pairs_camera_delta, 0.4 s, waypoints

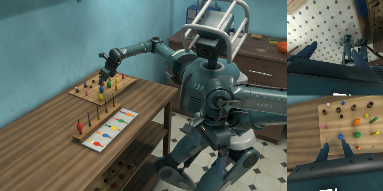R -237 -83 1486, -44 63 64, 44 -47 76, 42. L 183 173 739, 1 85 53, -33 -50 80, 110. Base. Camera 822, -2 -85 -53

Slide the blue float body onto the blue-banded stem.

R: position x=+1 y=+14 z=+34 rotation rx=+0.2 ry=+0.9 rz=+0.2 | L: position x=+0 y=+0 z=+0 | base forward=+0 left=+0 turn_left=+0.0
